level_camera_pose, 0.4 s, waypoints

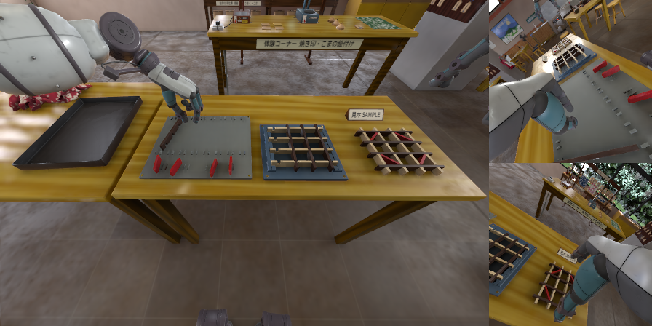R 465 184 323, 0 100 0, 4 0 100, 119, tips 21 -14 152, 30 130 154, 6 130 155. L -190 351 472, 2 100 1, -100 2 2, 4, tips 21 -41 153, 24 -76 155, 8 -54 93. Base. Head 3 52. Camera 424, 0 79 61, 100 0 0
R616546331500600500504500600119t500500500i500500500m500500500 L453588368502600501400502502004t500500500i500500500m500500500 B500500500 E500500

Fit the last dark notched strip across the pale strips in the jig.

L434592372500600501400500505004i500499500
